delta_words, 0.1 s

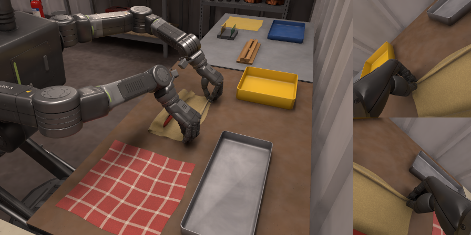R 39 592 710, 0 100 0, 92 0 -39, 0, tips 15 39 125, 21 50 126, 3 47 124, -13 47 121, -28 49 109. L 135 592 938, 1 100 0, -92 1 40, 0, tips 14 -39 124, 22 -49 125, 5 -50 125, -12 -47 121, -27 -48 110. Base. Camera 607, 0 59 81, 100 0 0

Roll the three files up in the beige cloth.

R right 1 up 14 near 1 tipaway 0t504534483i497481491m501493496r500500500l500500500 L right 2 up 15 away 1 tipaway 0t505468485i497519491m500509495r500500500l500500500 B500500500
